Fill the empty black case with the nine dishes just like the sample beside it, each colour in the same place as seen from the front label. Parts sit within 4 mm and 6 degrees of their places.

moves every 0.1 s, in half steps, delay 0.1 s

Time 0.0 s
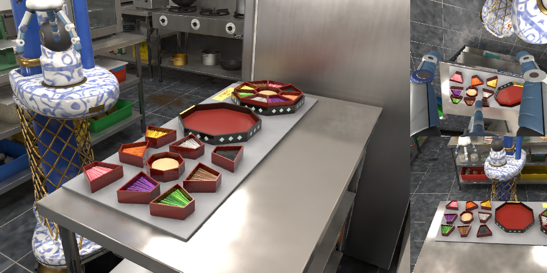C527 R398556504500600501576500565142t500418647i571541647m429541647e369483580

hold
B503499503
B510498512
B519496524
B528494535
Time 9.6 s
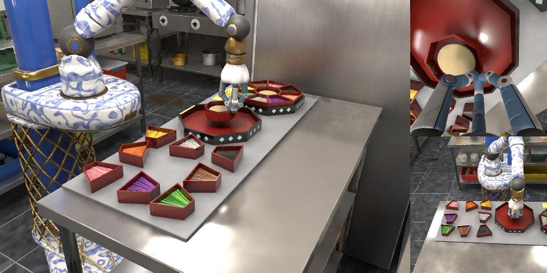C527 R523612530499600501586502449000t500491645i504504645m495504645e459512561

hold
hold
R500502500
R498506501
R498510501498498501500
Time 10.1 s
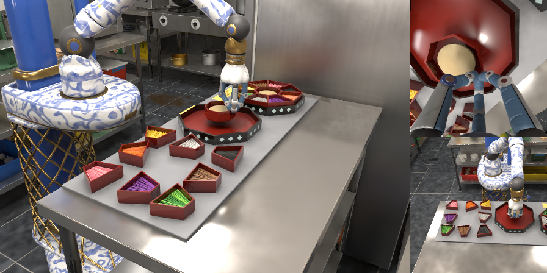C527 R523612530499600501586502449000t500491645i504504645m495504645e459512561

R500510503
R500510503
R498510501
R498510501
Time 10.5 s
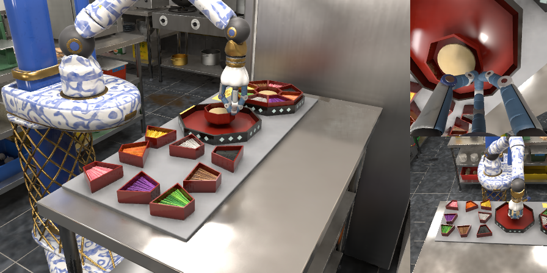C527 R523615530499600501587502450000t500491645i504504645m495504645e460513562

R498510501
R499510498
R499510498
R500510500
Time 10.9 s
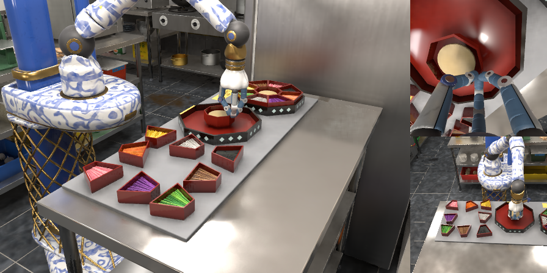C527 R523617531498600501587502450000t500491645i504504645m495504645e461514561

R500510500
hold
hold
hold
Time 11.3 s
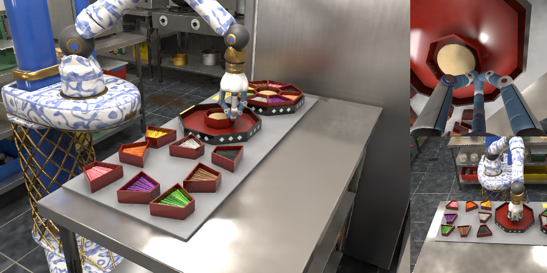C527 R523619530498600501587502450000t500491646i505504645m495504645e462514561

Rt500515491i481488486m519488486
Rt500501500i499500500m501500500
Rt500499500i501500500m499500500
Rt500499500i501501500m499501500
R500500500t500499499i501500499m499500499
Rt500498499i502501499m498501499
Rt500492500i508504500m493504500
Rt500491501i509504501m492504501
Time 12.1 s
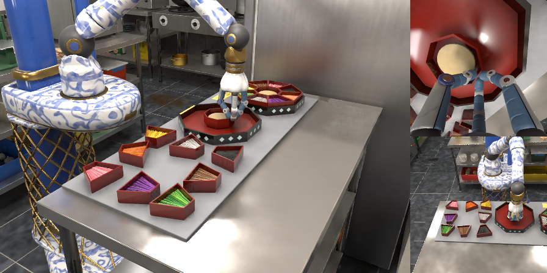C527 R523619530498600501587502450006t500487646i507506645m491506645e462514561

Rt500494501
Rt500499501
R500488500t500501500i502500500m498500500
R500474500e494492509
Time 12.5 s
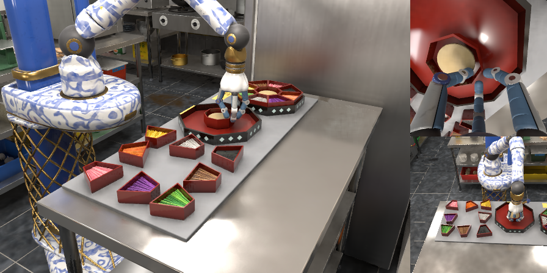C527 R523619530498600501587502450022t500480647i516510647m484510647e462514561

R496460498i501500500m499500500
R492450493
R481458482500502500500
R466474468500504500500
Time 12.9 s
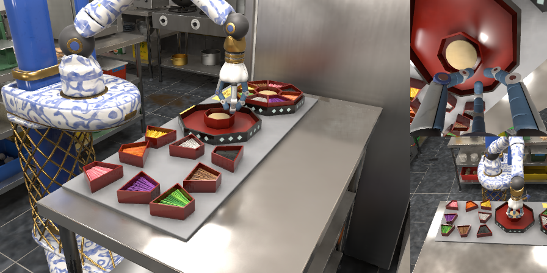C527 R521610529499600501587501450022t500481647i517510646m483510646e459511562

R447490452500506500500
R433496440500508500500
R424498432500508500500
R419500428498508501500
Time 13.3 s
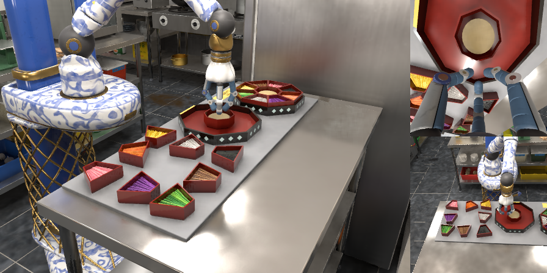C527 R510608518499600501584501446022t500481647i517510646m483510646e453505558

R419506428498510501500
R422510429500510500500e483490470
R429514435500508500500
R439516445498506501500
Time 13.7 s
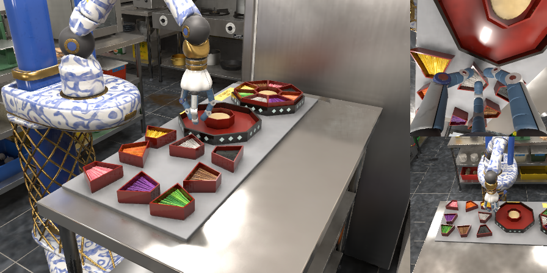C527 R493609503500600501580501440022t500481647i517510646m483510646e448501551

R455514459498504501500
R471510474
R486504488500502500500
R495502496
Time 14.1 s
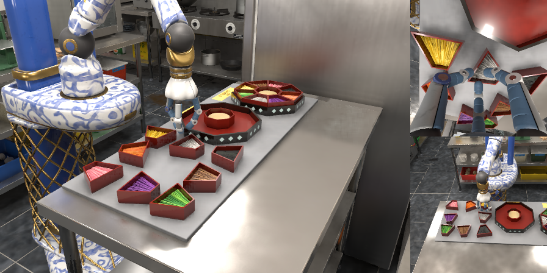C527 R484612495500600501579501438022t500481647i517510646m483510646e446500546

hold
hold
R503510500
R503520500
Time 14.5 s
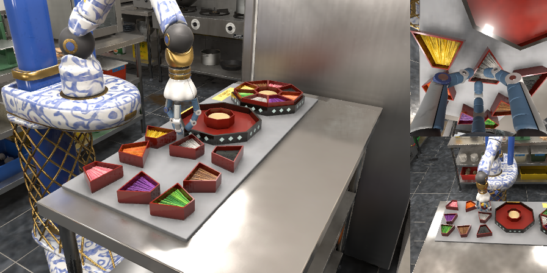C527 R484613495500600501578501438022t500481647i517510646m483510646e446500546

R501532502
R501538502t500503500i498499500m502499500
R500532500t500505500i496498500m504498500
R500522500t500505500
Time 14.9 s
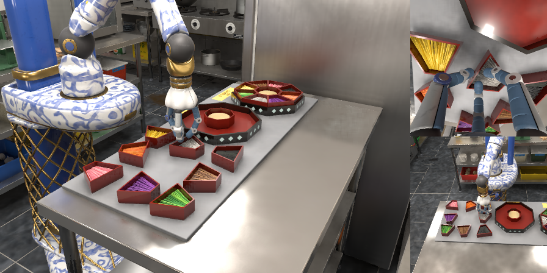C527 R484620495499600501578501438020t500483647i516509647m484509646e449503544

Rt500505500i496497500m504498500
R500502500t500505500i496497500m504498500
Rt500505500i496497500m504497500
Rt500505500i495497500m504497500
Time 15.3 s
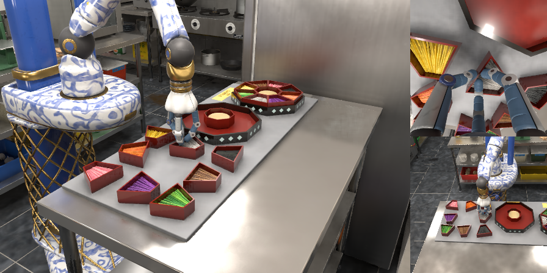C527 R484622495500600501578501438009t500489647i511506647m489507647e450504543

Rt500500499i499500500m505497500
Rm505497499
Rm506496499
Rt500509497i490494495m508495495
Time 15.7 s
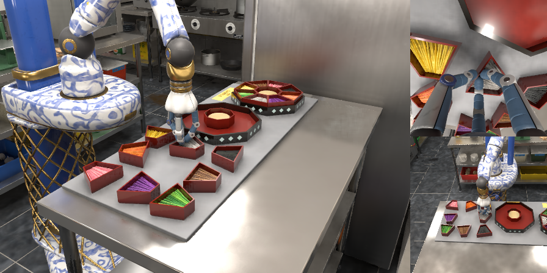C527 R484622495500600501578501438006t500488647i510506647m492505647e450504543

Rt500521489i476486483m521487484
Rt500531479i467480469m531481469
Rt500531477i466479465m533479465
Ri467479466
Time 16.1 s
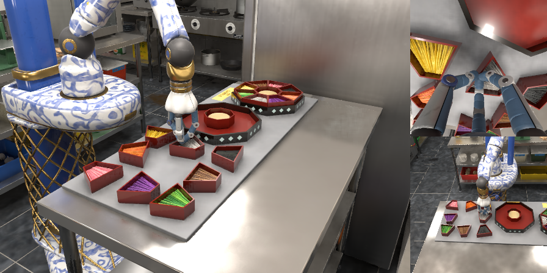C527 R484622495500600501578501438000t500492646i505505645m495504646e450504543

Rm532479466
Rt500529478m533479465
R500496500
R500482500
R500462500
R500440500
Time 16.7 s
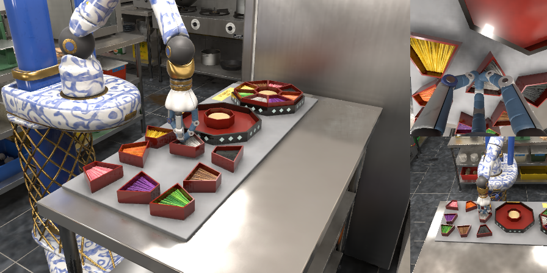C527 R485619495500600501578501438000t500492646i505505645m495504646e450504544

R500430500500498500500
R504436505500486500500
R507452510500472500500
R514474515498452501500
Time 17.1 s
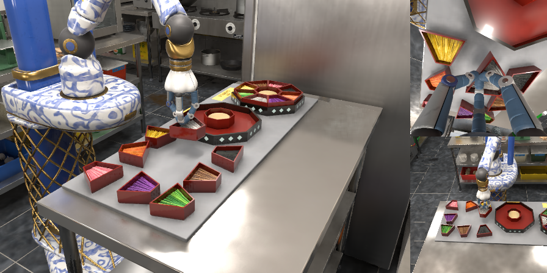C527 R485606495500600500582500443000t500492646i505505645m495504646e443498547

R517492520498436501500e494494505
R519500526500422500500e494496502
R523500530500410500500e492496499
R524500529499406498500t500529479e491496494
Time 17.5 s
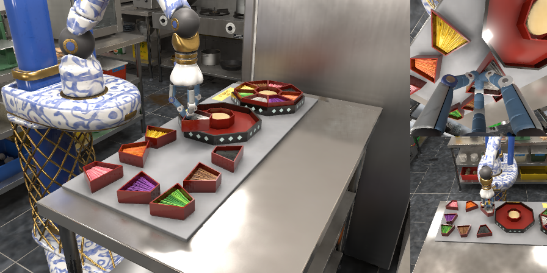C527 R489604500500600500600500491000t500492646i505505645m495504646e440496548

R524502529500408497500e494496492
R523506528502408499500
R520510527500410500500
R519514526500420500500
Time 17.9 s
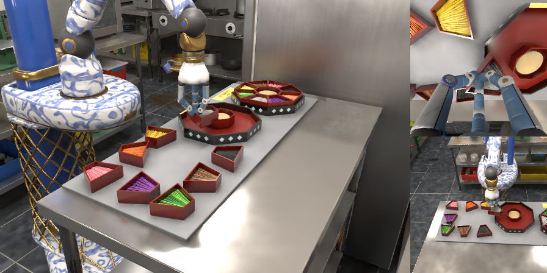C527 R494605506501600500582499557000t500492646i505505645m495504646e439495546

R517514520502436499500
R512512513502454499500
R507508510502472499500
R502502506500488500500
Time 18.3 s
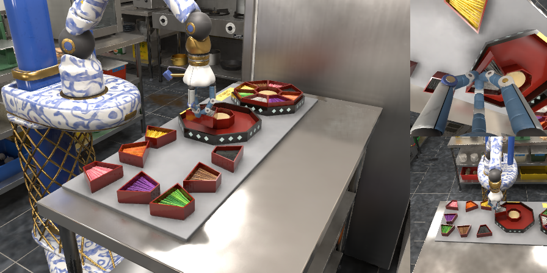C527 R497608510501600501551499586000t500492646i505505645m495504646e440496544

R500500500
hold
hold
hold
R499502498500498497500
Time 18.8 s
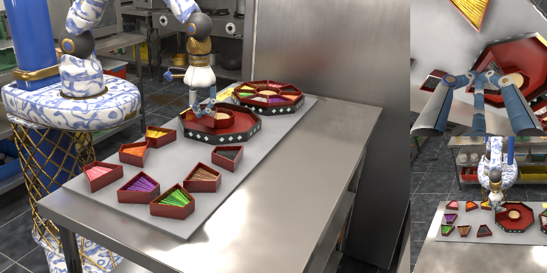C527 R497608511501600501549499587000t500492646i505505645m495504646e441497544

R499508498
R499510498
R500510503
R500510503
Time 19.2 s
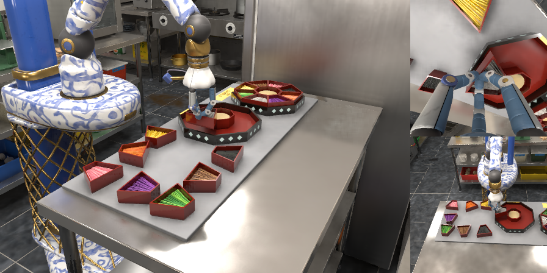C527 R497610510502600501548498588000t500492646i505505645m495504646e441497543

R501512502
R501512502
R501510502
R498510501
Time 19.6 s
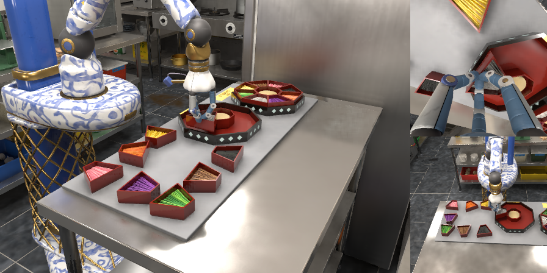C527 R497612511502600501548498588000t500492646i505505645m495504646e442498543

R500510500
R500510500
R500510500
R499510498
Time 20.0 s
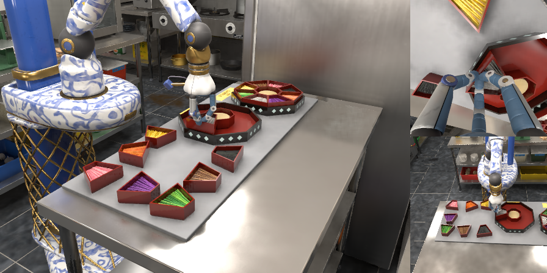C527 R497615511502600501548498588000t500492646i505505645m495504646e443499542

R499510498
R499510498
R500510500
R500510500
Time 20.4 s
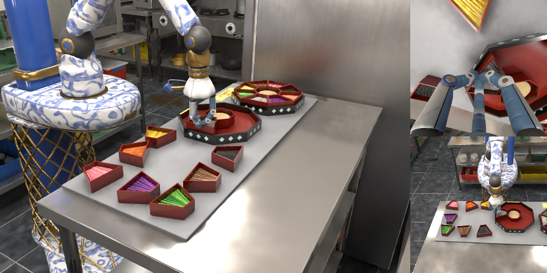C527 R497617511502600501548498588000t500492646i505505645m495504646e444500541

R500510500
hold
hold
hold
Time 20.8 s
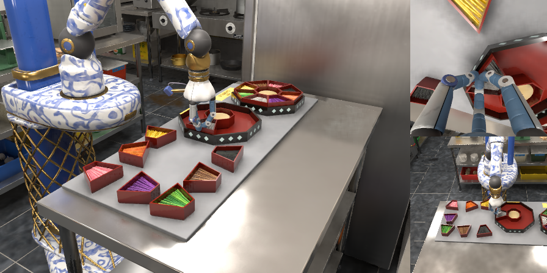C527 R497619511502600501548498588000t500492646i505505645m495504646e445500541

Rt500520488i477485481m524485480
R500498500t500505497i494496496m506496496
Rt500499500i501500500m499500500
Rt500499500i501500500m499500500
Rt500499499i501500499m499500499
Rt500499499i501500499m499501499
Rt500494500i506503500m493504500
Rt500490500i510504501m489505500
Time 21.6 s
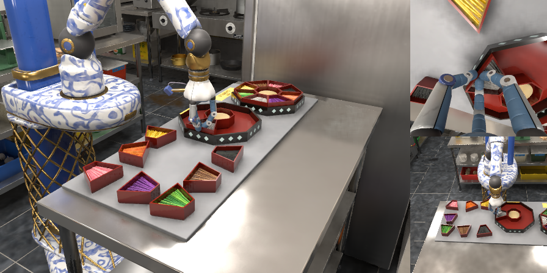C527 R497619511502600501548498588005t500489646i507507645m493506646e445500541

Rt500493500i510503501
R500496500t500497500i505501501m495501500
R500484500
R499468498500502500500
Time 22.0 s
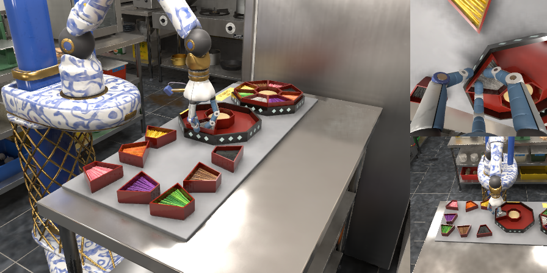C527 R497619511502600501548498588023t500480646i517510646m483510646e445500541

R500456493500506500500
R500452483500512500500e486488511
R497466460501526502500
R495482436500544503500
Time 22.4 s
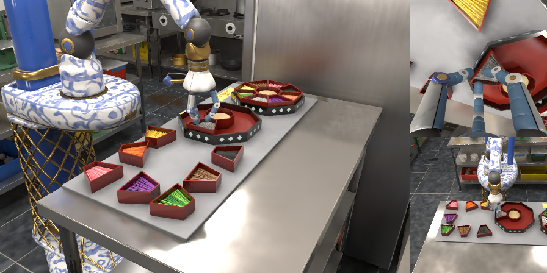C527 R497610509502600501552498585023t500481646i517510646m483510646e441497543

R493496410500564503500
R493500393498576501500
R492502382500582500500
R491504377500584500500
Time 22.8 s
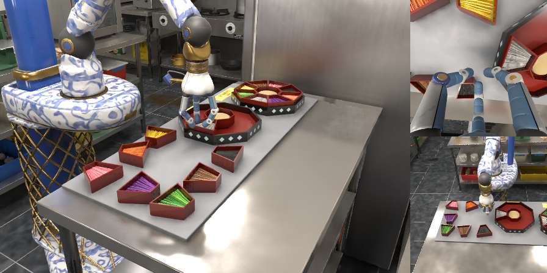C527 R496608491501600500583499555023t500481646i517510646m483510646e445501538

R490508376498586501500
R492512382498582501500
R492516396500572500500
R492518416500558500500e521556454
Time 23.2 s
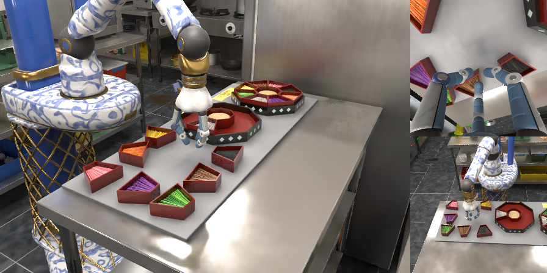C527 R494609465500600500600500496023t500481646i517510646m483510646e452513525

R494514442499540498500
R498508467497524500500
R499504486
R500502497500504500500
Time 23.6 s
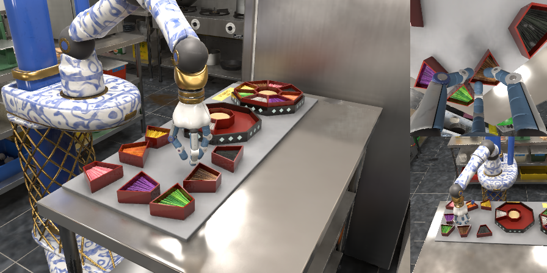C527 R493613452499600501593501464023t500481646i517510646m483510646e456522517

R500500500
hold
hold
R502510503499498498500
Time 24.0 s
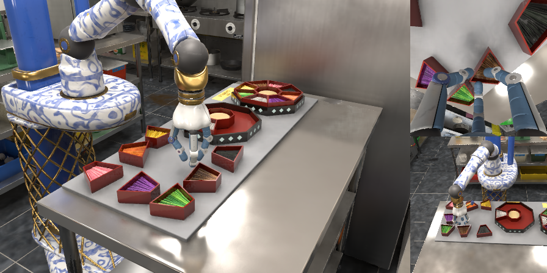C527 R493613451499600501593501463023t500481646i517510646m483510646e456523517

R505520504
R504530502499498498500
R503536500t500502500i498499500m501499500
R500530500t500504500i496498500m503498500
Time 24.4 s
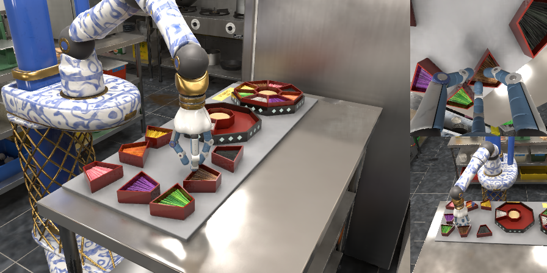C527 R494617452500600500593500464023t500481646i517510646m483510646e456524517

R500520500i496498500
R498510501t500504500i496498500m503498500
Rt500504500i496497500m503498500
R500500500t500504500i496497500m503498500
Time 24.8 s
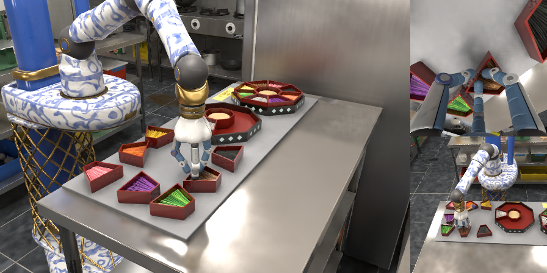C527 R494622452500600500593500464015t500485646i513508647m486508646e457526516

Rt500504500i496497500m504498500
Rt500504501i495497500
Rt500499501i499500500m504498501
Rt500498500i500500499m504498500
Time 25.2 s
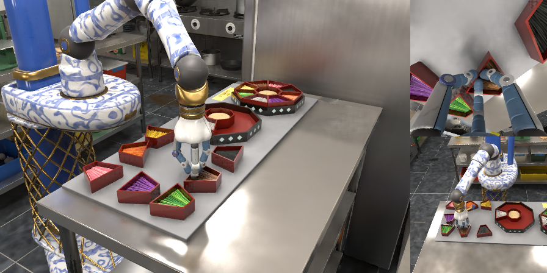C527 R494622452500600500593500464007t500489647i509505647m489506646e457526516

Rm505497500
Rm505497499
Rt500507497i493496496m507496496
Rt500519490i479487485m520488484
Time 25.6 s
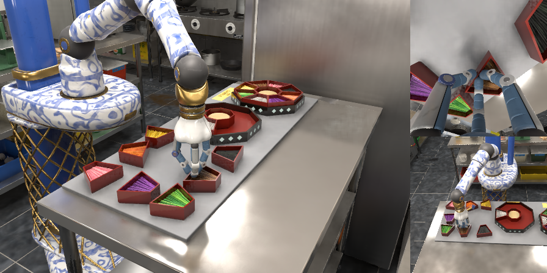C527 R494622452500600500593500464005t500487647i509505646m493504647e457526516

Rt500529481i468481471m531482470
Rt500530478i466480466m533481465
Rt500529479i467481467
R500496500
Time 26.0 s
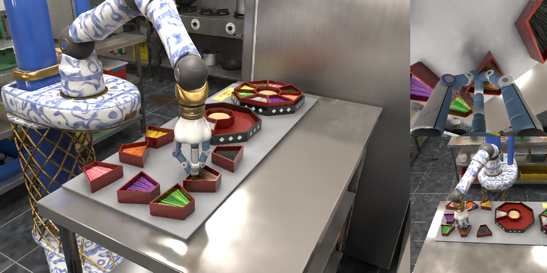C527 R494622452500600500593500464000t500491645i505504645m496503645e457526516

R500480500
R500462500
R500442500
R501430504
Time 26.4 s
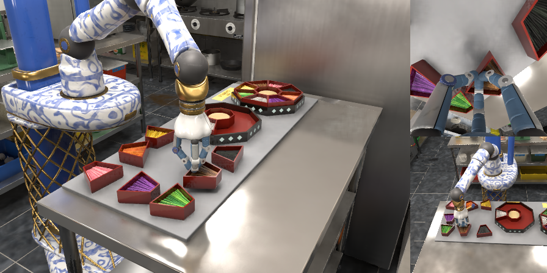C527 R494618452500600500593500464000t500491645i505504644m496503645e456524516

R502434519500504500500
R504450539500510500500
R507472570500516500500
R509490593500522500500e502460573
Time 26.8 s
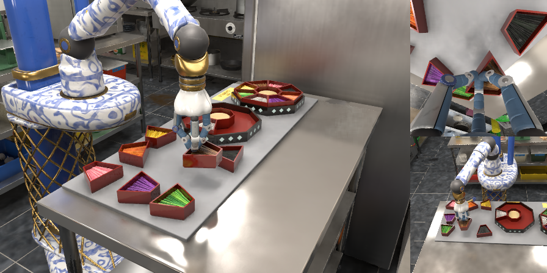C527 R495605456501600500592499461000t500491645i505504644m496503645e454517521

R512498613500526500500
R513500628500530500500
R512498633501532502500
R512498630501530502500
